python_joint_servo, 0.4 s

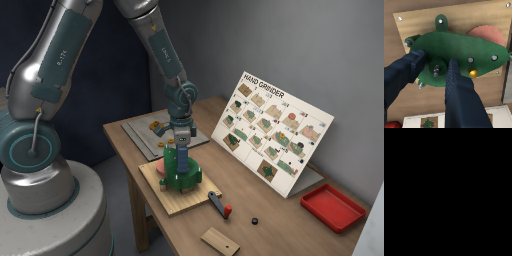R joints 20 27 129 0 23 26, 416 -138 110, 1 0 -100, 72 70 0, 37. Torso joints 257. Base. Camera -213 -674 759, 66 52 -54, 62 -78 1
arm.servo_j([0.343, 0.471, 2.259, -0.001, 0.403, 0.460])
arm.gripper.move(0.037)
torso.move(0.257)
base.move(0.000, 0.000, 0.000)

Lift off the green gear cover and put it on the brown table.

arm.servo_j([0.350, 0.475, 2.262, 0.002, 0.394, 0.452])
arm.gripper.move(0.010)
